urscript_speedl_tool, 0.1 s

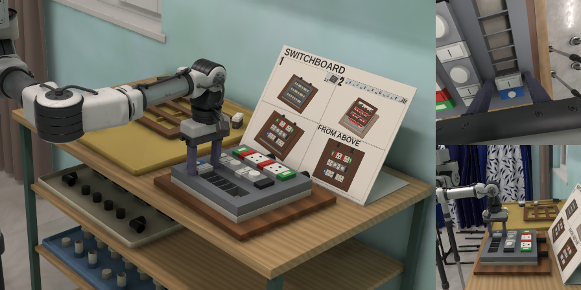R 0 743 1520, -1 100 1, -77 0 -64, 57. Base. Camera 818, 2 41 91, 100 -5 0

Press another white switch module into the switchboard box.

speedl(in_tool([-0.002, 0.000, -0.008, 0.00, 0.00, 0.00]), a=5)
rq_move(123)
set_base([0.000, 0.000, 0.00])
